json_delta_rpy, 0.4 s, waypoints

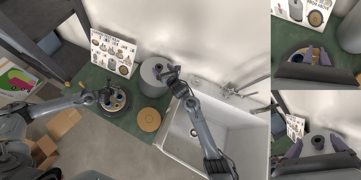R 656 5 285, 74 60 -32, 63 -78 0, 94. L 495 269 133, 66 4 -75, 5 -100 0, 24. Base. Head 20 66. Camera 216 20 860, 38 14 -91, 34 -94 0

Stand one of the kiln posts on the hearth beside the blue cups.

{"right": {"position": {"x": 0.1, "y": 0.2, "z": 0.1}}, "left": {"position": {"x": -0.5, "y": 0.9, "z": -12.7}, "grip": 0.15}, "base": {"forward": 0.0, "left": 0.1, "turn_left": 0.0}, "head": {"pan": -0.1, "tilt": 0.0}}
